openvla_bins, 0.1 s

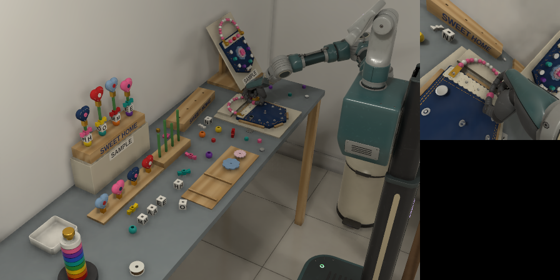R 182 -150 2191, -1 82 57, -85 -31 43, 5, tips 18 32 107, 18 60 108, 7 45 63, -10 43 56, -22 41 51. Base. Camera 1155, 0 -82 -57

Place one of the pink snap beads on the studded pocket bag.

128 128 128 128 128 128 13 128 127 128 128 130 128 128 128 128 128 128 128 128 128 128 128 128 128
